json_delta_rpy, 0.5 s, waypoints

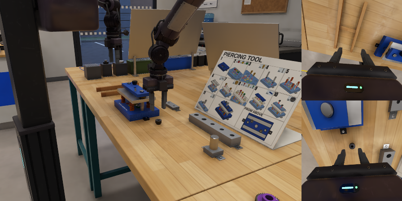R 313 -196 75, 0 0 -100, 98 -19 0, 40. L 369 271 190, 1 0 -100, 1 -100 0, 60. Base. Camera -219 -888 403, 55 77 -33, 81 -58 -1

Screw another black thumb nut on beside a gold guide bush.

{"right": {"position": {"x": 1.5, "y": -1.9, "z": -52.0}, "rotation": {"roll": -0.1, "pitch": -0.2, "yaw": 1.2}}, "left": {"position": {"x": 0.0, "y": 0.1, "z": 0.3}}, "base": {"forward": -0.1, "left": 0.0, "turn_left": 0.0}}
